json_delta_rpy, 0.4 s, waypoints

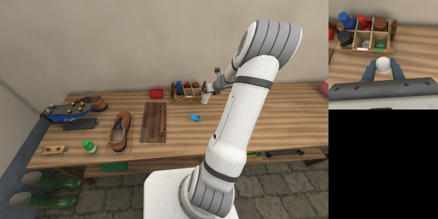R 629 -204 166, 55 8 -83, 14 -99 0, 35. Base. Head -5 50. Camera 1 143 761, 64 -5 -77, -9 -100 0

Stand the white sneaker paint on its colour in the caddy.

{"arm": {"position": {"x": 25.0, "y": 23.4, "z": 88.0}, "rotation": {"roll": 0.0, "pitch": 0.0, "yaw": 3.0}, "grip": 0.28}, "base": {"forward": 0.2, "left": 0.0, "turn_left": 0.0}}
